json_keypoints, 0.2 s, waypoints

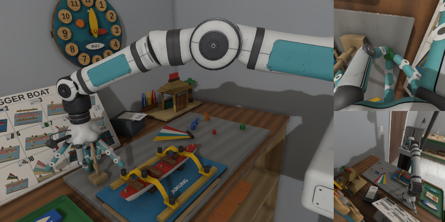R 731 312 42, 0 0 -100, 67 -74 0, 17, tips 0 -17 147, 112 -36 129, 10 13 147, -10 13 147, -112 -36 130. Base. Camera 119 589 432, 64 -69 -35, -75 -66 -6
{"arm": {"points": [731.3, 311.6, 162.2, 718.9, 325.8, 42.2, 743.6, 298.1, 42.1], "thumb": [0.0, -17.3, 147.3], "index": [112.3, -36.5, 129.5], "middle": [9.6, 12.8, 147.2], "ring": [-9.8, 13.1, 147.4], "little": [-111.7, -36.4, 129.8]}, "base": [0.0, 0.0, 0.000]}

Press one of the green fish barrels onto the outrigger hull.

{"arm": {"points": [730.7, 311.5, 164.6, 723.7, 319.8, 44.7, 737.8, 304.1, 44.6], "thumb": [0.0, 4.7, 133.2], "index": [106.6, -34.5, 134.1], "middle": [-2.4, -2.2, 135.2], "ring": [2.2, -2.9, 135.4], "little": [-106.4, -34.7, 134.2]}}
